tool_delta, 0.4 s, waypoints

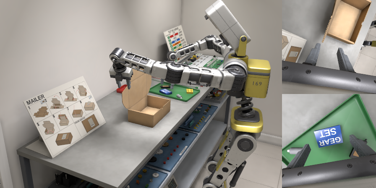R 184 785 2059, -15 98 -9, -55 0 83, 102. L -89 595 1546, 12 91 40, 95 1 -32, 44. Base. Camera 1699, 0 38 92, 100 0 0

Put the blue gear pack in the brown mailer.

R500500544500500499500 L500500500 B500500500
